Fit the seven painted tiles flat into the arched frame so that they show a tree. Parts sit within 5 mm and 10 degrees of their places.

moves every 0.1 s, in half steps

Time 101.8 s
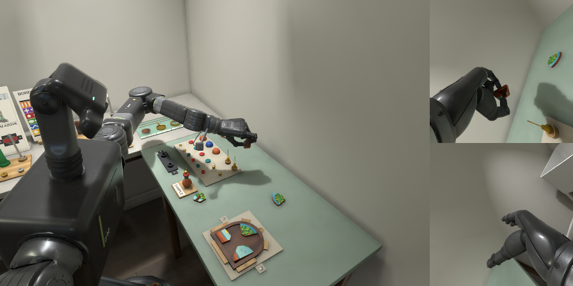C534 R528604279552491585585500448096t515488623i521606624m504606625r487607622l472604602e447679265 L530634443559576527421548538015t517474607i517434608m506455563r490458556l478458551e424610494

L472480398543560479500
L472482398542560486500
L473484395541562493500
L476486396540562500500e543488497
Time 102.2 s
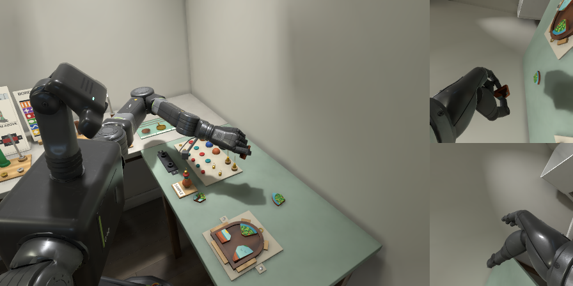C534 R528604279552491585585500448096t515488623i521606624m504606625r487607622l472604602e447679265 L525631422575564518449537578015t517474607i517434608m506455563r490458556l478458551e426610494

L475490394540564505500e556482493
L476494396541564507500e570478488
L474502397540564509500e582472480
L475504399539566512500
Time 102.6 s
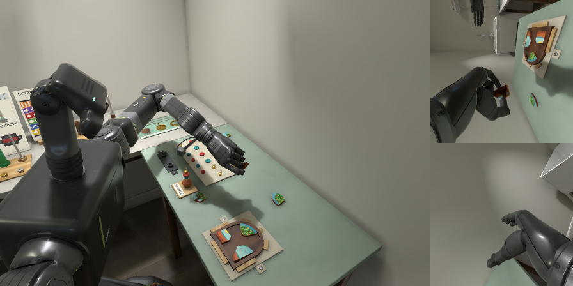C534 R528605279552491585585500448096t515488623i521606624m504606625r487607622l472604602e447680265 L520630402576564503487510599015t517474607i517434608m506455563r490458556l478458551e439606491

L476506400539566521500
L478510404536564529500
L479514406535564536500
L480520409534564541500
